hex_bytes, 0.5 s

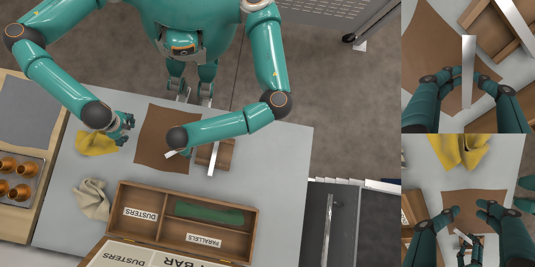R -261 791 143, 1 100 1, 20 -1 98, 29, tips 0 -24 145, 12 22 147, -12 22 146. L -65 886 96, 0 100 0, 48 0 -88, 14, tips 0 15 146, 12 -17 146, -12 -16 147. Base. Camera 1804, 0 99 17, 100 0 0

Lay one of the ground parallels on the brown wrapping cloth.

800800800800800800C4F80080080080080080080080080071870C834801809BC4FF6800800800800800800800800800800800800
